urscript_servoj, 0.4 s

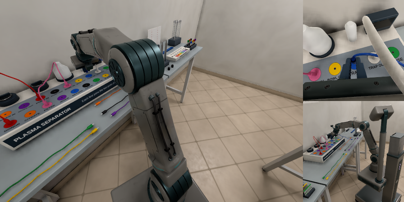R joints -8 19 6 83 -1 39 0, 697 141 130, 62 16 -77, 23 -97 -1, 12. Torso joints 285. Base. Camera -3 111 451, 64 -35 -69, -49 -87 0
servoj([-0.1334, 0.3267, 0.1011, 1.4421, -0.0240, 0.6750, 0.0075])
rq_move(228)
set_torso([0.285])
set_base([0.000, 0.000, 0.0000])

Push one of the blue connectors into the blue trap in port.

servoj([-0.1313, 0.3248, 0.1020, 1.4465, -0.0211, 0.6708, 0.0061])
rq_move(255)
set_base([0.000, 0.000, -0.0002])
